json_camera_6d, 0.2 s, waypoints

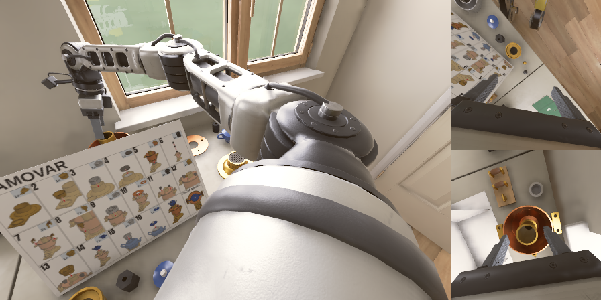R -404 -70 536, -22 79 58, -45 -61 65, 71. L -361 171 119, 0 73 69, -41 63 -66, 110. Base. Head -66 43. Camera 527, 0 -73 -69
{"right": {"position": [-0.404, -0.070, 0.536], "rotation": [-0.863, 0.116, -0.491, -0.453, -0.607, 0.653], "gripper": 0.071}, "left": {"position": [-0.361, 0.171, 0.119], "rotation": [0.910, 0.284, -0.301, -0.414, 0.626, -0.661], "gripper": 0.110}, "base": [0.000, 0.000, 0.000], "head": [-1.143, 0.758]}

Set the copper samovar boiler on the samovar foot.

{"right": {"position": [-0.404, -0.062, 0.544], "rotation": [-0.859, 0.126, -0.496, -0.461, -0.609, 0.645], "gripper": 0.071}, "left": {"position": [-0.361, 0.171, 0.119], "rotation": [0.910, 0.284, -0.301, -0.414, 0.626, -0.661], "gripper": 0.110}, "base": [0.000, 0.000, 0.000], "head": [-1.143, 0.758]}
